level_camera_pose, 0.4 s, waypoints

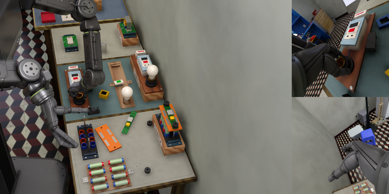R -129 810 672, 92 39 -2, -20 44 -88, 81, tips 13 -10 103, 18 89 104, 3 90 105, -11 90 102, -24 88 86. L -232 1300 1263, 0 100 0, 92 0 -39, 39, tips 18 -13 104, 21 -64 105, 5 -64 105, -8 -36 47, -18 -35 43. Base. Camera 1339, 5 71 70, 100 -6 0
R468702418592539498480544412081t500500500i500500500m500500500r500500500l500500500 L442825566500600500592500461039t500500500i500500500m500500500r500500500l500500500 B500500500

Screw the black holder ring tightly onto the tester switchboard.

L442825566500600500593500464041t500502500i500499500m500498500l501501501
